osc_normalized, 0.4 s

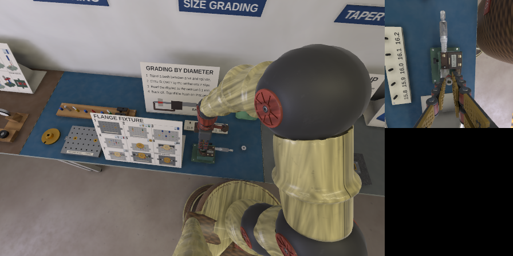R 314 235 137, -15 -2 -99, -97 -17 15, 14. Camera 33 211 937, 40 11 -91, 27 -96 0

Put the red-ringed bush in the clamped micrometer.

[0.034, 0.000, -0.087, 0.000, 0.000, 0.000, 1.00]
